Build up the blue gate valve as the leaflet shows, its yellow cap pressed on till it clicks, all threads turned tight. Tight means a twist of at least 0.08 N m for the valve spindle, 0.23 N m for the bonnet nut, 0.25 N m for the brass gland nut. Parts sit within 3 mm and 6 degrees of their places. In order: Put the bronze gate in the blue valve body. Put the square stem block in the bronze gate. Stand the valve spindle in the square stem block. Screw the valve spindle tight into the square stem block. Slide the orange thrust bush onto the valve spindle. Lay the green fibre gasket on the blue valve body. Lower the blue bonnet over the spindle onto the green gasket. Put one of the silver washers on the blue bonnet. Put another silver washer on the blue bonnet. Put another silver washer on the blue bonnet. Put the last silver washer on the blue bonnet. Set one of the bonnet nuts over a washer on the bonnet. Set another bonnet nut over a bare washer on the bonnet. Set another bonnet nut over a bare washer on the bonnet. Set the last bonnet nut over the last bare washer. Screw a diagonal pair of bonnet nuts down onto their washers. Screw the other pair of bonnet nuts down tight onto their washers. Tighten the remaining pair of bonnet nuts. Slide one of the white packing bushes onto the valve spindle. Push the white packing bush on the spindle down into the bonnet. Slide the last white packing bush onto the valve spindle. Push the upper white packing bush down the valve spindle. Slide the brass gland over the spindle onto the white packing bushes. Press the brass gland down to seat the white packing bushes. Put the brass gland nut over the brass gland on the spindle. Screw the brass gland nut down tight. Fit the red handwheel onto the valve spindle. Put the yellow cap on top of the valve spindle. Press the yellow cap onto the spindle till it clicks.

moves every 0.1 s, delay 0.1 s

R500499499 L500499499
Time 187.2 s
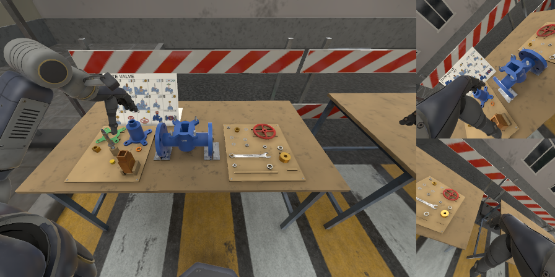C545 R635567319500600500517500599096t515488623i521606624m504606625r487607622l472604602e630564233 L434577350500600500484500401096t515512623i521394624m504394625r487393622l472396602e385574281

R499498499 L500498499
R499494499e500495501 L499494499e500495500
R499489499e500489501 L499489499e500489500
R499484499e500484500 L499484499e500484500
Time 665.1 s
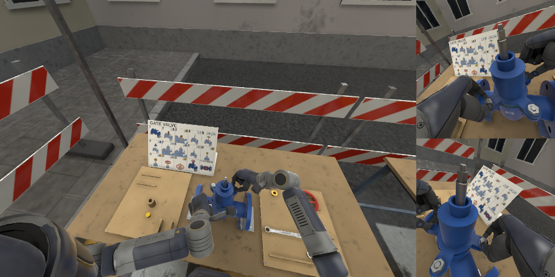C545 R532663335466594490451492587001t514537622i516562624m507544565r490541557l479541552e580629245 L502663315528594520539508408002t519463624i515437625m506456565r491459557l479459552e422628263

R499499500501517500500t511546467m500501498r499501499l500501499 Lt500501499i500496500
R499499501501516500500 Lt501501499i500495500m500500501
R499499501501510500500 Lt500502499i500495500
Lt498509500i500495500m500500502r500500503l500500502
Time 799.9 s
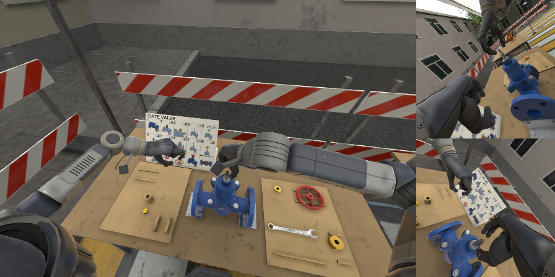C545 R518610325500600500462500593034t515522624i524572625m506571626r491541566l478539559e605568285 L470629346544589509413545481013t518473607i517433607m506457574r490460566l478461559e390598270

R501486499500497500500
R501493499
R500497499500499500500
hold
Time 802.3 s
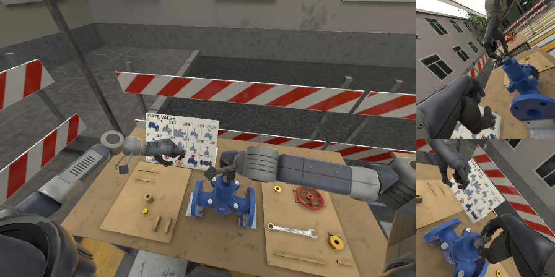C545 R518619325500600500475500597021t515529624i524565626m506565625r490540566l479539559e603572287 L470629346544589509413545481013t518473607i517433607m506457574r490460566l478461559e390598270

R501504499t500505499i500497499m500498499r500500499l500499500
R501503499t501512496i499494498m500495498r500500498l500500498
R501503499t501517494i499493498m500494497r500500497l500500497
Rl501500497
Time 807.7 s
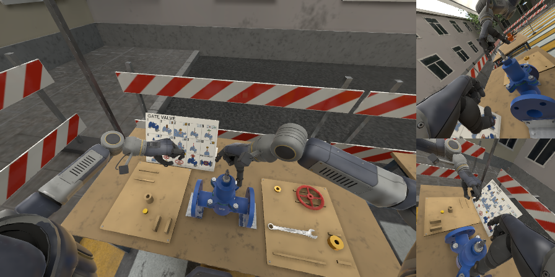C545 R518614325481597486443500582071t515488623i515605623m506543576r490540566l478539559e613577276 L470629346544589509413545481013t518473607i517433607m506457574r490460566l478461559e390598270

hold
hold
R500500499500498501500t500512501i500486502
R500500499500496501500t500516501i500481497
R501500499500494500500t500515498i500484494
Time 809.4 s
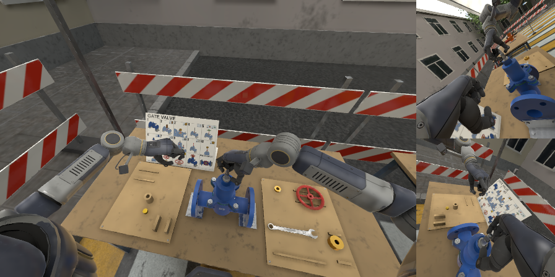C545 R518623325481597484435500576021t517521606i517572607m506544574r490540566l479539559e612582274 L470628346544589509413545481013t518473607i517433607m506457574r490460566l478461559e390598271

hold
hold
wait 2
R501502498t500502499i500498499
R501505498t501509498i501492498m500500498r500500498l500500498
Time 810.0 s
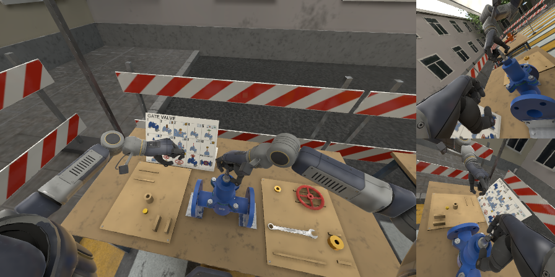C545 R518624325482597484435500576023t517521607i517573608m506544574r490540566l479539560e612583274 L470628346544589509413545481013t518473607i517433607m506457574r490460566l478461559e390598271

R500506499t500503499i500497499m500500499r500500499l500499500
R500505499t501510498i501491498m500500498r500500498l500500498
R500504499t499497501i499503501m500500501r500500501l500500501
R501503499t500496501
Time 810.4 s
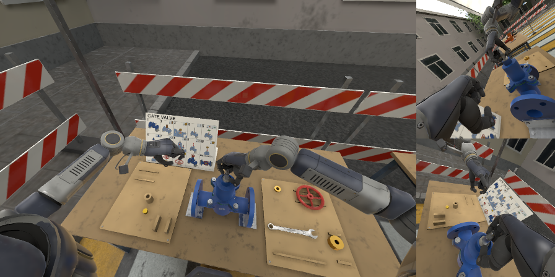C545 R518626325481597484435500576014t517527605i517567606m506544573r490540565l479539559e612584273 L470628346544589509413545481013t518473607i517433607m506457574r490460566l478461559e390598271

R501502499i499505502
R501503499
Re500497501
hold
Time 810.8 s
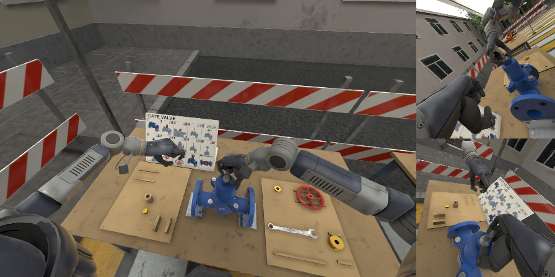C545 R518627325482597484435500576019t517523606i517571608m506544574r490540566l478539559e612585273 L470628346544589509413545481013t518473607i517433607m506457574r490460566l478461559e390598271

hold
hold
hold
R500500499
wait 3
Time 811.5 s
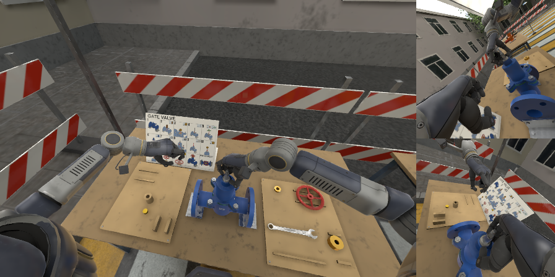C545 R518628325482597484435500576019t517523606i517571608m506544574r490540566l478539559e612584273 L470629346544589509413545481013t518473607i517433607m506457574r490460566l478461559e390598270

Rt500505500i501495500
hold
Ri500498500
Ri500500499
Rt500498500i500498499
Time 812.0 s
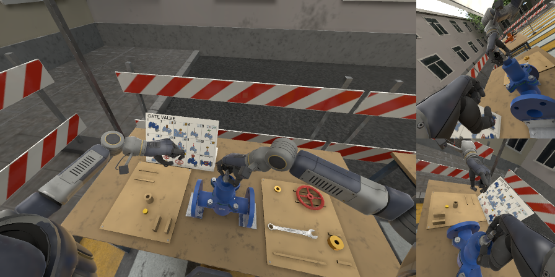C545 R518628325481597484435500576014t517527606i517569608m506544574r490540566l478539559e612584273 L470629346544589509413545481013t518473607i517433607m506457574r490460566l478461559e390598270

Rt500500499i501495498m500500498r500500498l501500498
Ri501494498m500500497r500500497
Rt500502499m500500497l501500497
R501499498m500500497r500500497
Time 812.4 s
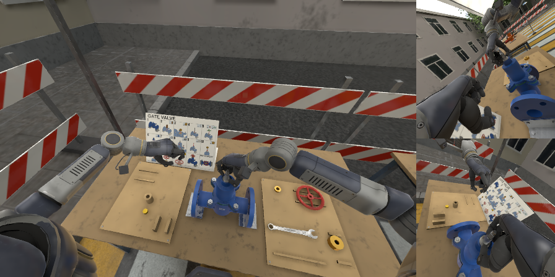C545 R518628325482597484435500576014t517527605i517568608m506544572r490540564l479539558e612584273 L470629346544589509413545481013t518473607i517433607m506457574r490460566l478461559e390598270

R501498497t500502500m500500497r500500497l500500498
R501497497m500500497r500500497l500500498
R501497498m500500497r500500497l500501498
R501496498t501502500i501495499m500500497r500501498l500501498
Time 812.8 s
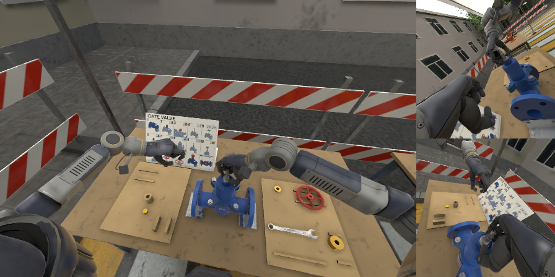C545 R518628325482597484435500576012t517528606i518565607m506544568r490540560l479539555e612584273 L470629346544589509413545481013t518473607i517433607m506457574r490460566l478461559e390598270

R501496499t500502500m500500497r500501498l500501498
Ri500497499m500501498
R500499499t500503499i500496499r499501499l500501499
Rt500504499
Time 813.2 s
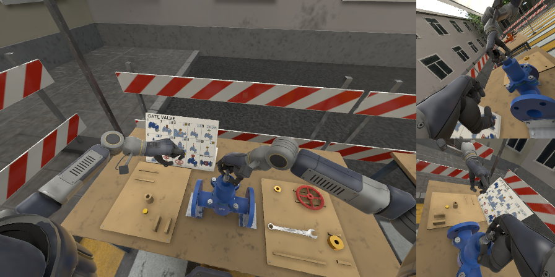C545 R518626325482597484435500576011t517528606i518564607m506544565r490541558l478541553e612584273 L470629346544589509413545481013t518473607i517433607m506457574r490460566l478461559e390598270

Rt500504498r500502499
Ri501495498
hold
hold
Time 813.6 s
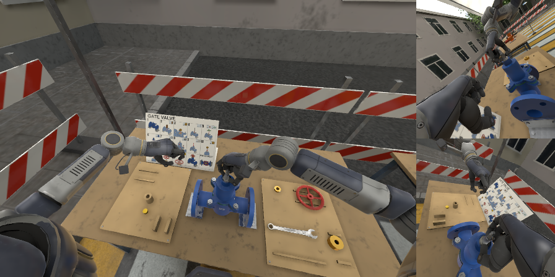C545 R518626325482597484435500576011t517529607i518564608m506545565r490543557l478541552e612584274 L470629346544589509413545481013t518473607i517433607m506457574r490460566l478461559e390598271

hold
hold
R500499500
hold
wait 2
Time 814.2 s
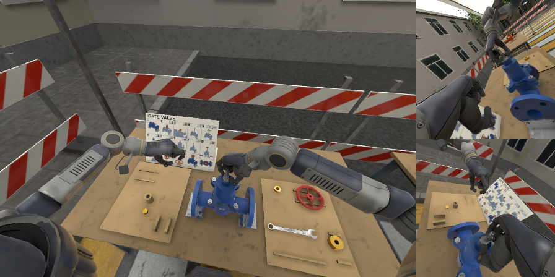C545 R517626325482597484435500576011t517529607i518564608m506545565r490543557l478541552e612584274 L470629346544589509413545481013t518473607i517433607m506457574r490460566l478461559e390598271

hold
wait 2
R500500499
R500501499
hold
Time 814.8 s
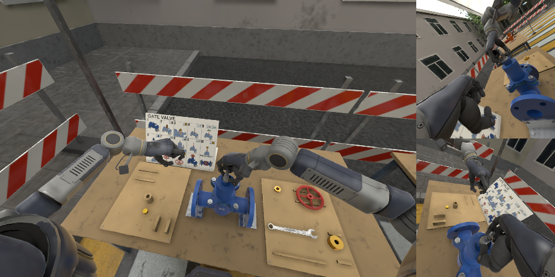C545 R517626325481597484435500576011t517529607i518564608m506545565r490543557l478541552e612584274 L470629346544589509413545481013t518473607i517433607m506457574r490460566l478461559e390598271

R500502499
hold
R500502499
hold
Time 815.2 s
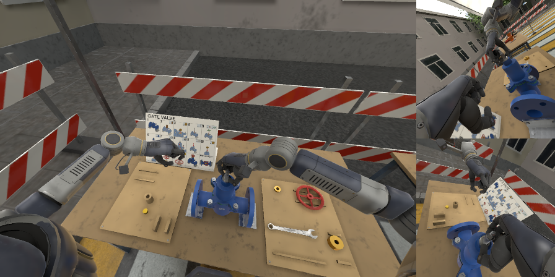C545 R517627325481597484435500576011t517529606i518564608m506545565r490543557l478541552e612584274 L470629346544589509413545481013t518473607i517433607m506457574r490460566l478461559e390598271

R500502500
hold
R500502499
hold
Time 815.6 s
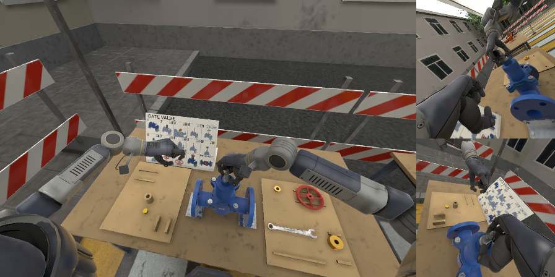C545 R517627326481597484435500576011t518528606i518564608m506545565r490543557l478541552e611584274 L470629346544589509413545481013t518473607i517433607m506457574r490460566l478461559e390598271

hold
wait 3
R500501499501500501500
R500500499503500502500
R500500499503500502500
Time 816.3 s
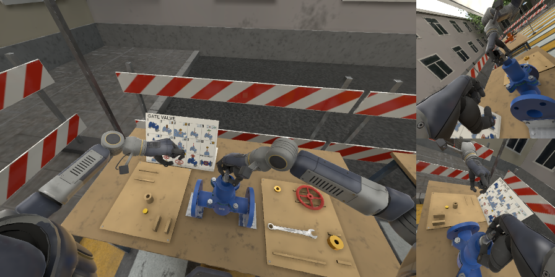C545 R517627325480597486435498576011t518528606i518564608m506545565r490543557l478541552e612585273 L470629346544589509413545481013t518473607i517433607m506457574r490460566l478461559e390598271

R500500499503500503500
R500500500504500503500
R500500500504500503500
hold
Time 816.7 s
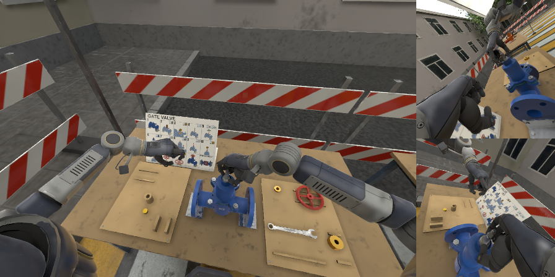C545 R517627326477597491436492576011t518528606i518564608m506545565r490543557l478541552e613587270 L470629346544589509413545481013t518473607i517433607m506457574r490460566l478461559e390598271

R500502500501500501500
hold
R500502500
hold
hold
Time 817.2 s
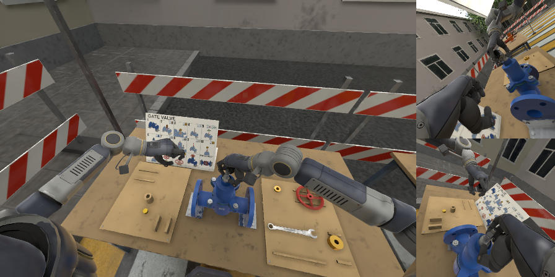C545 R517627326475597492436490576011t518528606i518564608m506545565r490543557l478541552e613589269 L470629346544589509413545481013t518473607i517433607m506457574r490460566l478461559e390598271

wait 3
R500501499
R500500500t498503499
R500500500499500499500
R500499500
hold
hold
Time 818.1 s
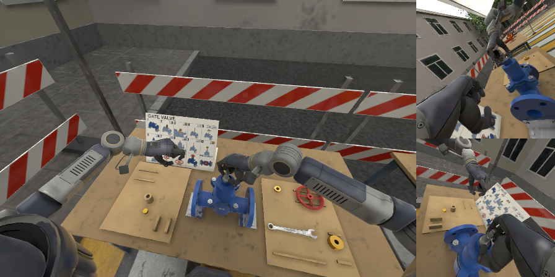C545 R517627326476597491436491576011t517528607i518564608m506545565r490543557l478541552e613588269 L470629346544589509413545481013t518473607i517433607m506457574r490460566l478461559e390598271

R501500499
R502500500
hold
hold
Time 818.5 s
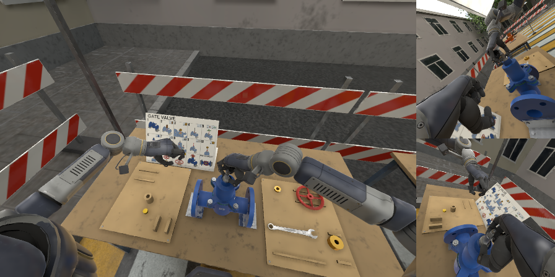C545 R518627326476597491436491576011t517528607i518564608m506545565r490543557l478541552e613588269 L470629346544589509413545481013t518473607i517433607m506457574r490460566l478461559e390598271

R501500499
hold
hold
R500499499501500497500
R500499499502500494500
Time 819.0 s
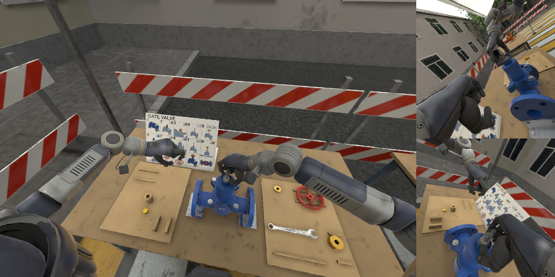C545 R518627326476597491436491576011t517528607i518564608m506545565r490543557l478541552e613588269 L470629346544589509413545481013t518473607i517433607m506457574r490460566l478461559e390598271

R500499499502500493500
R500499499502500494500e498489510
R500499499502500497500
hold
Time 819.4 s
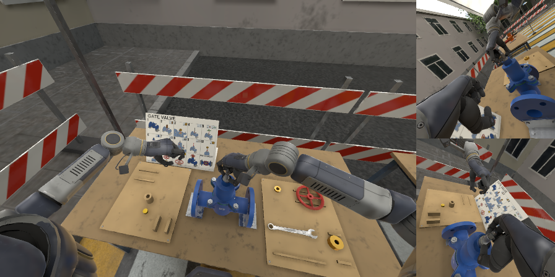C545 R518627326485599494435495576011t517528607i518564608m506545565r490543557l478541552e612584273 L470629346544589509413545481013t518473607i517433607m506457574r490460566l478461559e390598271

R501500499500500500500
hold
hold
hold
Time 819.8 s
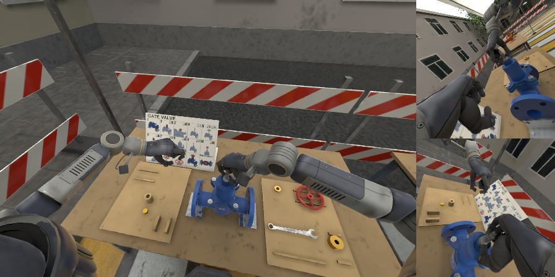C545 R518627326486599495435495576011t517528607i518564608m506545565r490543557l478541552e612583273 L470628346544589509413545481013t518473607i517433607m506457574r490460566l478461559e390598271

R501501499
hold
R501501499
hold
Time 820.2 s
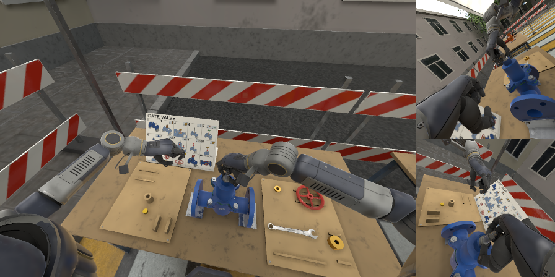C545 R518627326486599495435495576011t517528607i518564608m506545565r490543557l478541552e612584273 L470628346544589509413545481013t518473607i517433607m506457574r490460566l478461559e390598271

R501501499
hold
hold
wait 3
R501500499
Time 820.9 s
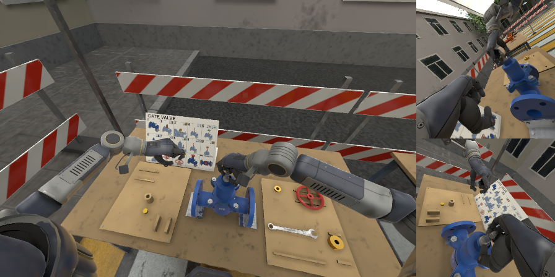C545 R518627326486599495435495576011t517528607i518564608m506545565r490543557l478541552e612584273 L470628346544589509413545481013t518473607i517433607m506457574r490460566l478461559e390598271

R501498499
R501497499
R500496499
R500495499
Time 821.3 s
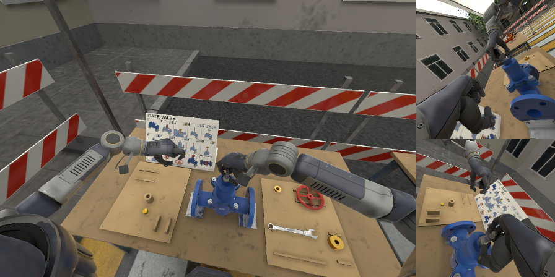C545 R518626326486599494435495576011t517528607i518564608m506545565r490543557l478541552e612583273 L470628346544589509413545481013t518473607i517433607m506457574r490460566l478461559e390598271

R501495499t500503498i500496499
R501494499t500502498i500497499m500499501r500499501l501500501
R501494499m500499502r500499502l501499501
R500494499l500499502
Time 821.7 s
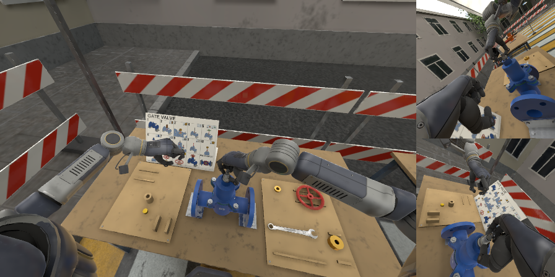C545 R518624326486599495435495576011t517528607i518564608m506544565r490542558l479541553e613583273 L470628346544589509413545481013t518473607i517433607m506457574r490460566l478461559e390598271

R500495499m500500502r500500502
R501497499
hold
hold
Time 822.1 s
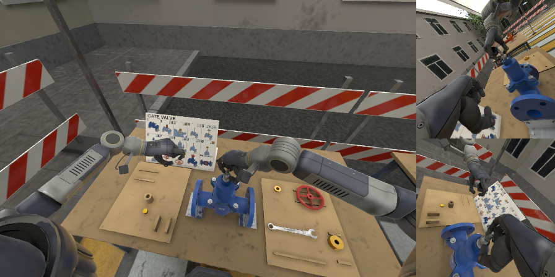C545 R518623326486599495435495576011t517528607i518564608m506544567r490542560l478540554e612582274 L470628346544589509413545481013t518473607i517433607m506457574r490460566l478461559e390598271

R500499499
hold
hold
R501502499
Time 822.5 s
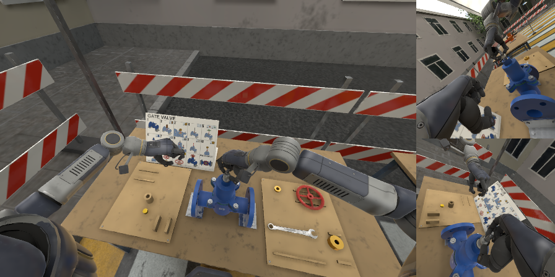C545 R518623326486599495435495576011t517528607i518564608m506544568r490542560l478540554e612582274 L470628346544589509413545481013t518473607i517433607m506457574r490460566l478461559e390598271

R501505499
R500506499
R500506499
R501505499
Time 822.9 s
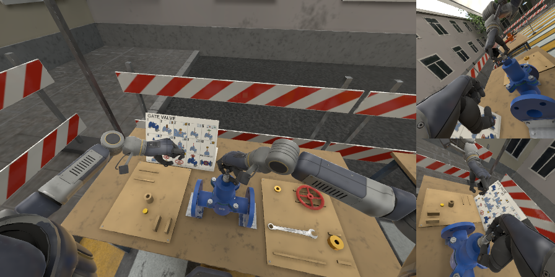C545 R518625326486599495435495576011t517528607i518564608m506544568r490542560l478540554e612583273 L470628346544589509413545481013t518473607i517433607m506457574r490460566l478461559e390598271

R501503499
R500502499
R500502499
hold
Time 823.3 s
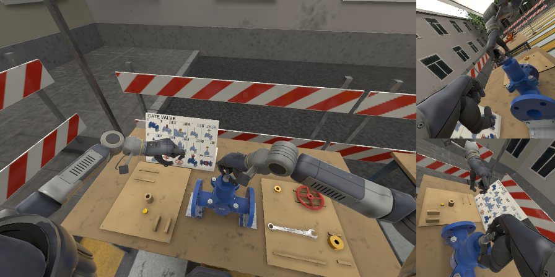C545 R518626326486599495435495576011t517528607i518564608m506544567r490542560l478540554e612584273 L470628346544589509413545481013t518473607i517433607m506457574r490460566l478461559e390598271

R501501499
hold
hold
Ri501496498
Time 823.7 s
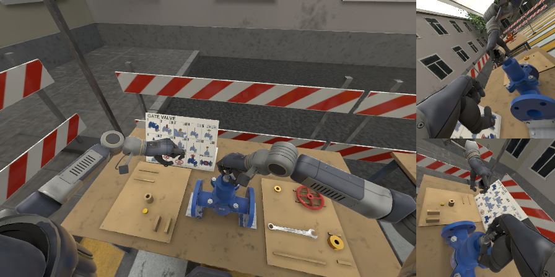C545 R518627326486599495435495576011t517528607i517564608m506544567r490542560l478540554e612584273 L470628346544589509413545481013t518473607i517433607m506457574r490460566l478461559e390598271

hold
hold
Rt499501499i500498499
Rt499500500i499500500
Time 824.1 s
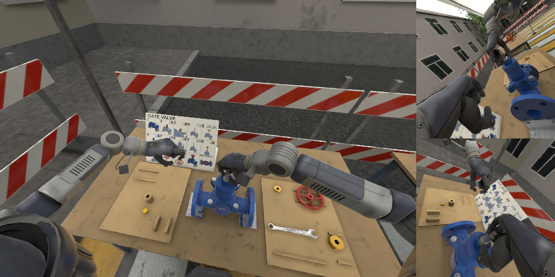C545 R518627326486599494435495576011t517528607i518564608m506544567r490542560l478540554e612584273 L470628346544589509413545481013t518473607i517433607m506457574r490460566l478461559e390598271

Rt500498500i500502500
Rt500497500i500503500
Rt500494500i500506500m500500501r500500501l500500501
Rt499492500i499509500m500500504r500500502l500500502
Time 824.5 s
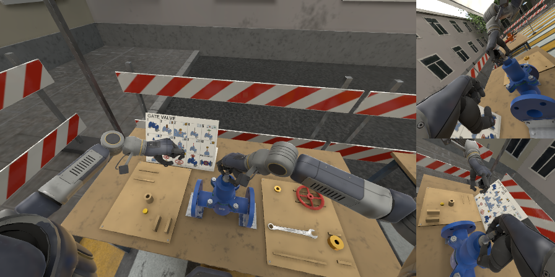C545 R518627326486599495435495576014t517526606i518567608m506544568r490542560l478540554e612584273 L470628346544589509413545481013t518473607i517433607m506457574r490460566l478461559e390598271

Rm500500505
Rm500500504r500500502l500500502
Rm500500503r499500502
Rl500500502
Rr500500502
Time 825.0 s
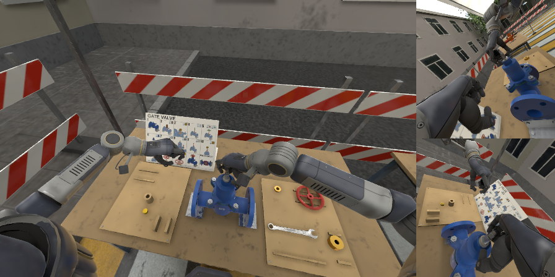C545 R518627326486599495435495576025t516519606i517575608m506544573r490542563l478540557e612584273 L470628346544589509413545481013t518473607i517433607m506457574r490460566l478461559e390598271

hold
Rr500499501l501499501
Rr500499501
R501495499
R502486499r500499501
R503477500e503484504
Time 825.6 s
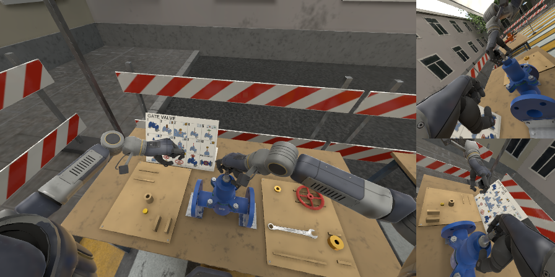C545 R518626326486599495435495576026t516519606i517575608m506544574r490541565l479539559e612584273 L470628346544589509413545481013t518473607i517433607m506457574r490460566l478461559e390598271

R504471500
R504470500
R504475500
R503482500
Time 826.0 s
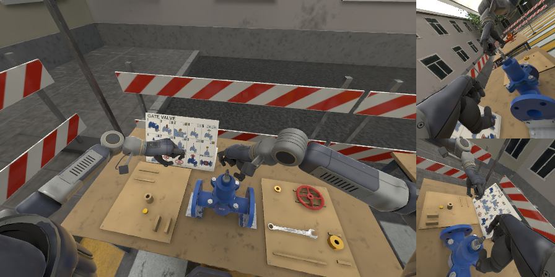C545 R520615326486599495435495576026t516519606i517575608m506544574r490540566l479539559e614577274 L470628346544589509413545481013t518473607i517433607m506457574r490460566l478461559e390598271

R502490500
hold
R500499499
hold
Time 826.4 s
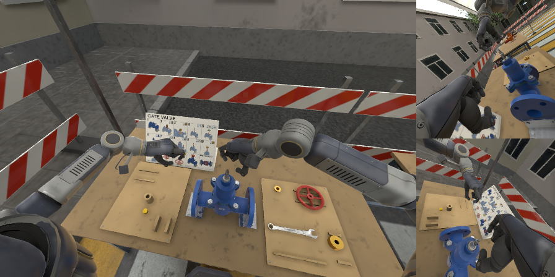C545 R520610326486599494435495576026t516519606i517575608m506544574r490540566l479539559e614575275 L470628346544589509413545481013t518473607i517433607m506457574r490460566l478461559e390598271

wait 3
Re498508500
Re492525500
Re486537500
Re483540499
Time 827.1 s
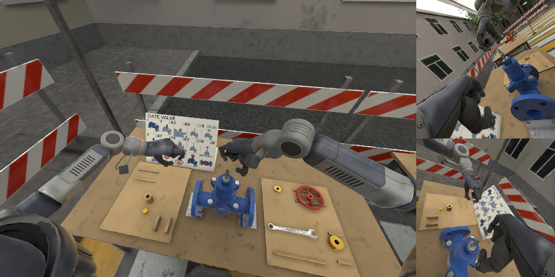C545 R520610327486599495435495576026t516519606i517575608m506544574r490540566l479539559e612580275 L470628346544589509413545481013t518473607i517433607m506457574r490460566l478461559e390598271

Re480538499
Re478536499
Re476533499
Re474531499
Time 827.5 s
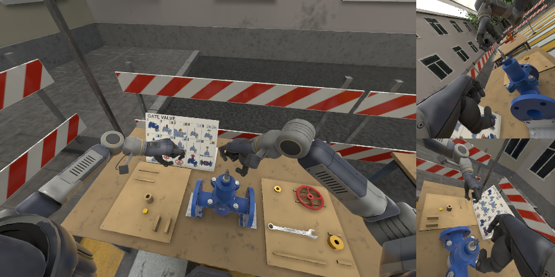C545 R520610326486599495435495576026t516519606i517575608m506544574r490540566l479539559e604597274 L470629346544589509413545481013t518473607i517433607m506457574r490460566l478461559e390598271

R500499499e472528499
Re476522499
R501500499
hold
